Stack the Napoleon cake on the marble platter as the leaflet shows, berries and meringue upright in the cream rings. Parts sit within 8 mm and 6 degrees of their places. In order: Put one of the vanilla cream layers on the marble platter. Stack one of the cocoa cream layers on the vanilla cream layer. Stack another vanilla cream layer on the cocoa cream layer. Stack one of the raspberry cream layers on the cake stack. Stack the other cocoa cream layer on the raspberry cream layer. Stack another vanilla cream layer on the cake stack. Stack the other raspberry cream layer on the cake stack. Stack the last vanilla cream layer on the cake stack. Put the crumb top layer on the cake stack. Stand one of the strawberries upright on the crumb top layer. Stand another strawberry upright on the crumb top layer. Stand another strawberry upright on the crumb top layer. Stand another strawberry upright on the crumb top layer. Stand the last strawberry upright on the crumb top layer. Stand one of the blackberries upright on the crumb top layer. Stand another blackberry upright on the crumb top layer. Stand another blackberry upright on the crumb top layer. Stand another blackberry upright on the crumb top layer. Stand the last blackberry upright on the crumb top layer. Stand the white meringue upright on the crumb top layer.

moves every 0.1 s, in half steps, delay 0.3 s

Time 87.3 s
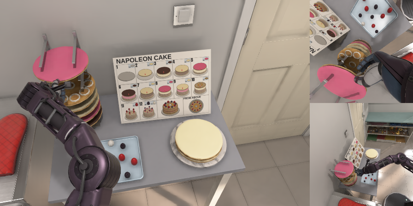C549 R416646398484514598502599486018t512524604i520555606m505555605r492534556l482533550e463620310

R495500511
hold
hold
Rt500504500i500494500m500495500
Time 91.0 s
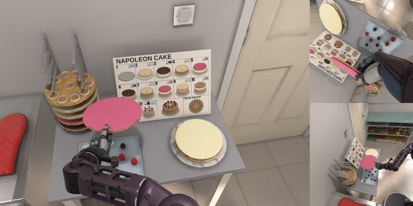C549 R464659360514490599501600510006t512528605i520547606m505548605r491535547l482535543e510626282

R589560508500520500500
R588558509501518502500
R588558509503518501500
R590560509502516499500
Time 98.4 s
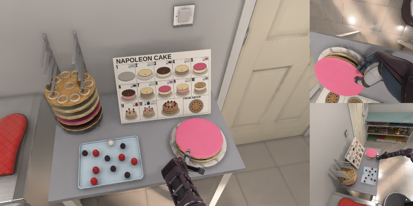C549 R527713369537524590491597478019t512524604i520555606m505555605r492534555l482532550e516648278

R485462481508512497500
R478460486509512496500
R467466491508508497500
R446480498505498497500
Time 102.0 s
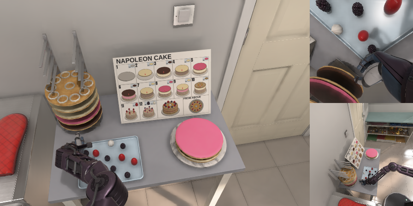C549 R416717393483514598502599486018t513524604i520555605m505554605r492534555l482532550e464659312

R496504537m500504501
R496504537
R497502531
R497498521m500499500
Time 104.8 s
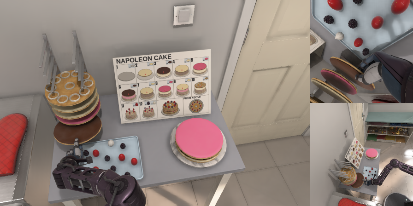C549 R419708379483493598499600507005t512529605i519547605m505547605r492534549l482534544e476659309

R549476429502510499500i500496498m500496498r499501499l500501499
R566470458502516499500
R585466487502522499500
R600468503502526499500e553472464
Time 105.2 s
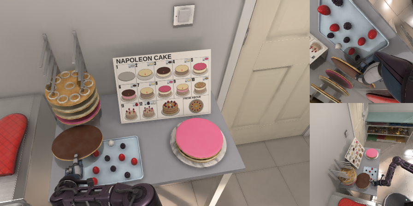C549 R425704360485490598498599510006t512529605i519547605m505547605r492535548l482535543e487660304

R609476512502528499500
R607486513502526499500
R609494512500526500500
R611496512500524500500
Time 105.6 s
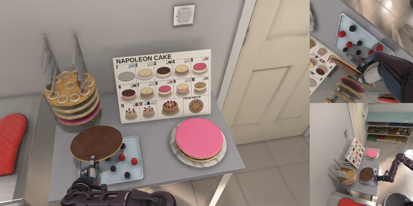C549 R444697357500490599500599510006t512529605i520547605m506548605r491536547l482536543e498655297

R611498512502524499500
R609498512502524499500
R611498512502526499500e531488460
R611498512502524499500e528486462
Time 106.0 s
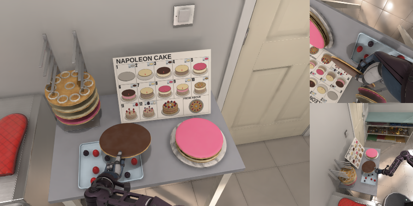C549 R468697360518490598502600510006t512529605i520547605m506548605r491536547l482536543e509653287

R609498512502520499500
R610502511500518500500
R610502511502516499500
R610504511502514499500
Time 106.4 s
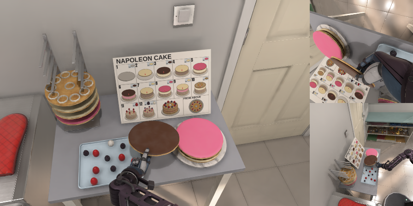C549 R494697363535490593504599509006t512529605i520547605m506548605r491536547l482536543e516650277

R602506509502510499500
R589506508500508500500
R564504506500506500500
R539500505t502512496i499496499m499496499
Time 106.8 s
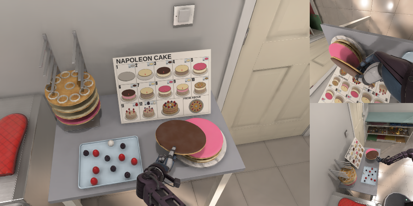C549 R515698365544490589505599509006t512529605i520547605m506548605r491536547l482536543e519650272

R516498502502502499500
hold
hold
hold
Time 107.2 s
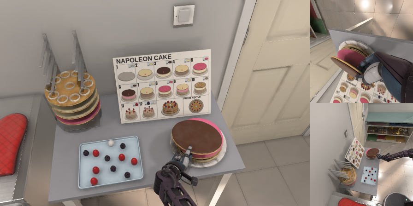C549 R528699366547490588505600509006t513529605i520547605m505548605r491536547l482536543e520651270

R499498498
R499500498502502499500
R497504499502504499500
R497512499500506500500
R497518499497506502500
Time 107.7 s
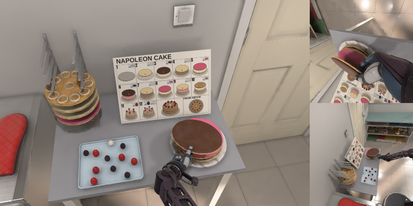C549 R528699366547490588505599509006t513529605i520547605m505548605r491536547l482536543e520651270

R496524498490504507500
R497528499485502510500e493492514
R497530499482500512500
R500532500481500511500
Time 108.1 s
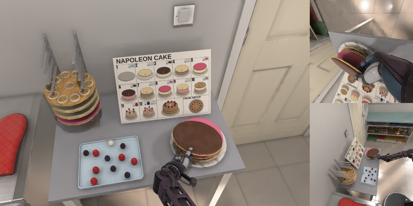C549 R528702366550491586505600508006t513529605i520547605m505548605r491536547l482536543e519652272

R497532499481500511500
R499528498482500509500t500510497i498494498
R500522500487500509500
R500516500492500506500
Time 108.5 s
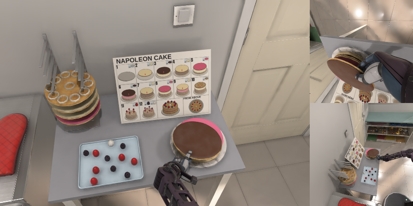C549 R528710366551507586496600494005t513531604i520548606m505548605r491536547l482536543e517651276

R497510499493500504500t500504499i500496499m500497499
Rt500499500i501500500m500499500
Rt500497500i500502500m500502500
Rt500496500i500504499m500504499
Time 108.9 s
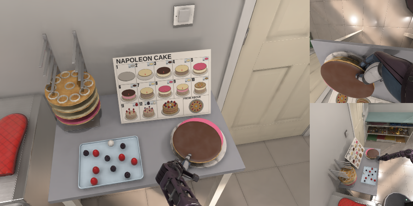C549 R528714366550517585491599486004t512532604i520549606m505549606r491536547l482536543e516651278

Rt500494500i500506499m500506499r500500501l500500501
Rm500504499r501497503l501498503
Ri500502500r500498505l501498505
Rr500499503l500499502
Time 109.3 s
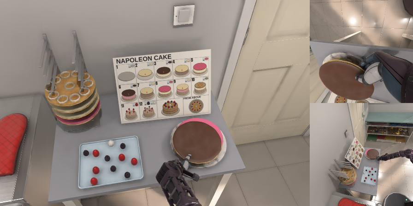C549 R528715366550519584490598484010t512529604i520551606m505551606r491536547l482536543e515651278

R496498493r500500502l500498503
R492498484r500500502l500499502
R487496477l501499502
R485496474500498500500r500500502
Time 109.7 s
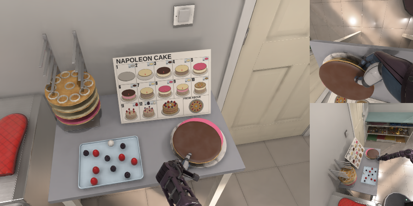C549 R528715366550519584490598484018t512524604i520555605m505555605r491534551l482534547e515651278

R486492478500492500500r500500502l500500501
R488484486499484498500
R488482493499482498500
R491482494502484499500r500500501l500501501
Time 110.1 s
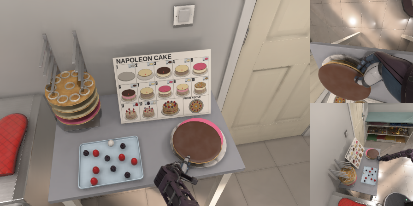C549 R526715363550519585490598484018t512524604i520555605m505555605r492534553l482532549e517650275

R495486503503488501500
R506492516500494500500
R509498525
R511498524
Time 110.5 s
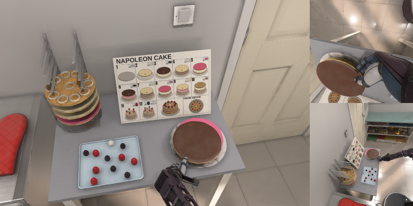C549 R523712361540519590493598483018t512524604i520555605m505555605r492534555l482532550e520649271

R507498517
hold
hold
Ri499500500
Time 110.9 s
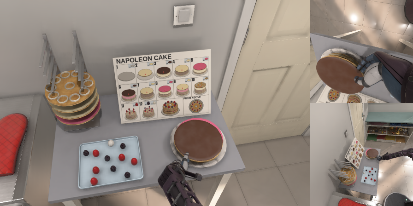C549 R525711365537519591493598483018t512524604i520555605m505555605r492534556l482533550e518648273

hold
R502498496
R509500492500502500500
R520498487500506500500
R531498482500512500500
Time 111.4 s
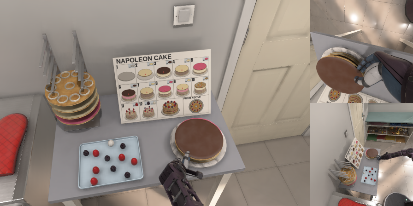C549 R526711366538519591493598483018t512524604i519555605m505555605r492534556l482533550e518648274

R532498483500512500500
R523498492500508500500
R515498504
R509498513
